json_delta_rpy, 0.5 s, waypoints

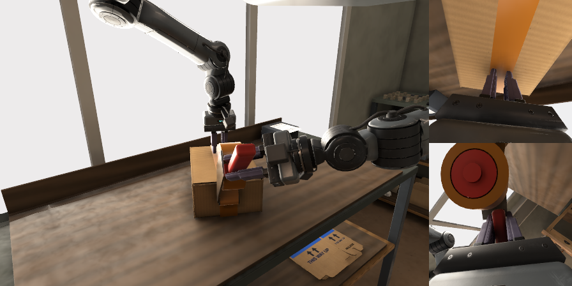R 153 105 1076, 52 81 -27, -63 14 -76, 26. L 474 21 988, 17 -4 -99, 21 98 0, 20. Base. Camera -332 300 1325, 89 -29 -35, -32 -95 -3

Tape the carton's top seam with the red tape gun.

{"right": {"position": {"x": 30.7, "y": -8.3, "z": 27.1}, "rotation": {"roll": 3.4, "pitch": 14.1, "yaw": 0.2}, "grip": 0.00}, "left": {"position": {"x": -0.5, "y": 0.2, "z": -5.0}, "rotation": {"roll": -0.2, "pitch": -0.1, "yaw": 0.0}}}
